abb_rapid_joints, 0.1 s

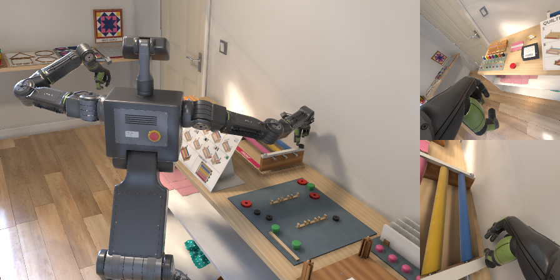R joints 38 66 -17 43 78 -59 -31, 472 -695 927, -1 0 -100, 99 -16 -1, 20, tips 11 32 124, 24 66 126, 6 67 125, -10 40 66, -21 39 59. L joints 83 73 -49 126 86 -89 37, 400 268 1168, 0 -1 -100, -96 27 0, 16, tips 17 -26 107, 17 -69 108, 6 -44 74, -10 -40 66, -22 -39 60. Torso joints 461. Base. Camera -1475 -283 1857, 90 2 -44, 4 -100 6
T_ROB_R: MoveAbsJ [38.3,66.1,-17.2,43.2,78.3,-59.0,-31.5], vmax, fine, tool0;
T_ROB_R: g_MoveTo 19.9;
T_ROB_R: Set_thumb [10.8,31.6,124.0];
T_ROB_R: Set_index [23.6,65.7,125.9];
T_ROB_R: Set_middle [6.2,67.4,125.4];
T_ROB_R: Set_ring [-9.8,40.4,65.8];
T_ROB_R: Set_little [-21.3,38.8,59.3];
T_ROB_L: MoveAbsJ [83.0,72.8,-49.0,126.3,86.5,-88.9,36.5], vmax, fine, tool0;
T_ROB_L: g_MoveTo 15.6;
T_ROB_L: Set_thumb [16.8,-25.8,106.6];
T_ROB_L: Set_index [16.9,-68.9,108.1];
T_ROB_L: Set_middle [6.4,-43.8,73.8];
T_ROB_L: Set_ring [-9.9,-40.3,66.0];
T_ROB_L: Set_little [-21.6,-39.1,59.9];
Set_torso [460.8];
Set_base [0.0,0.0,0.0];

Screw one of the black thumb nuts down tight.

T_ROB_R: MoveAbsJ [38.7,65.9,-17.3,42.8,78.1,-59.3,-31.7], vmax, fine, tool0;
T_ROB_R: g_MoveTo 12.9;
T_ROB_R: Set_thumb [14.8,34.6,124.9];
T_ROB_R: Set_index [23.6,58.7,125.9];
T_ROB_R: Set_middle [6.2,62.4,125.4];
T_ROB_R: Set_ring [-9.8,39.7,65.4];
T_ROB_R: Set_little [-20.9,39.0,59.1];
T_ROB_L: MoveAbsJ [82.9,72.7,-49.1,126.1,86.4,-88.9,36.4], vmax, fine, tool0;
T_ROB_L: Set_thumb [16.7,-25.8,106.6];
T_ROB_L: Set_index [17.0,-68.6,108.2];
T_ROB_L: Set_middle [6.5,-43.9,73.9];
T_ROB_L: Set_ring [-10.0,-39.7,65.7];
T_ROB_L: Set_little [-20.6,-39.1,59.4];
Set_base [-0.1,0.0,0.0];
